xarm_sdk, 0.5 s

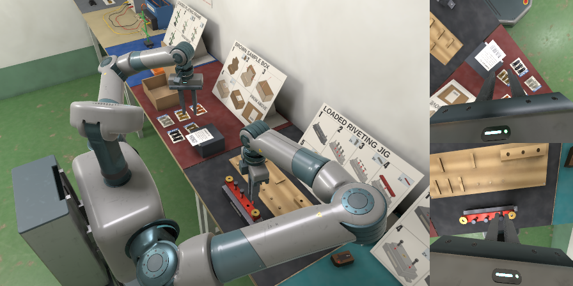R 434 -59 955, 1 -1 -100, -27 -96 0, 14. L 431 412 1000, 0 0 -100, -83 55 -1, 35. Base. Camera 28 -600 1804, 33 66 -68, 87 -49 -4
right.set_servo_cartesian([433.9, -58.8, 954.7, 179.8, -0.8, -15.5])
right.set_gripper_position(93)
left.set_servo_cartesian([431.1, 411.6, 1000.2, -179.7, -0.1, -123.7])
left.set_gripper_position(233)
base.move(0.0, 0.0, 0.0)

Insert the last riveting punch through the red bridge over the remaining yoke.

right.set_servo_cartesian([421.5, -49.3, 953.4, 180.2, -0.3, -15.5])
right.set_gripper_position(80)
left.set_servo_cartesian([431.3, 410.9, 1000.6, -179.7, -0.1, -123.7])
base.move(0.0, 0.1, 0.0)
